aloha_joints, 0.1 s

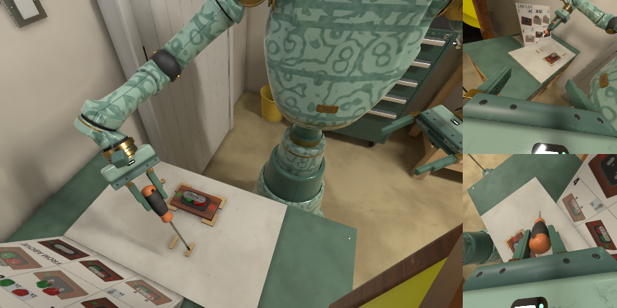R joints 15 48 0 86 107 -95 153, 468 -409 222, 35 48 -80, 80 -60 -1, 33. L joints -19 46 -2 138 101 -58 152, 303 143 306, 34 -86 -39, -92 -38 5, 110. Torso joints 456. Base. Camera 725 -185 709, -65 -11 -75, -15 99 -1
[-0.326, 0.800, -0.027, 2.407, 1.767, -1.008, 2.648, 1.00, 0.262, 0.840, 0.000, 1.505, 1.868, -1.664, 2.666, 0.30, 0.456, 0.000, 0.000, 0.000]

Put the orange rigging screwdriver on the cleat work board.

[-0.327, 0.798, -0.028, 2.405, 1.766, -1.008, 2.646, 1.00, 0.049, 0.769, 0.243, 1.545, 1.708, -1.466, 2.694, 0.22, 0.457, 0.000, 0.000, 0.000]
